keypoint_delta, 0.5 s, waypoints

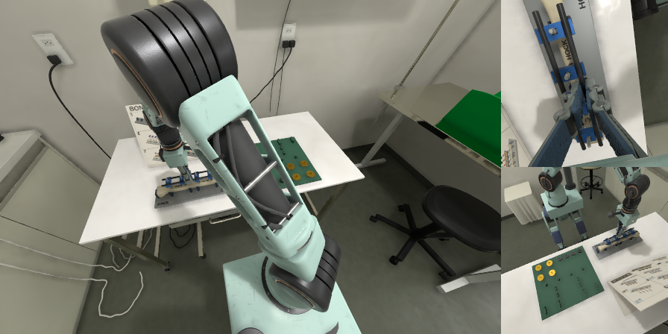R -251 550 403, 1 100 -1, 26 -1 -97, 6. Base. Camera 1421, 0 76 64, 100 0 0

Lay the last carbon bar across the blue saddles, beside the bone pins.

R500500500497500510502500490 B500500500
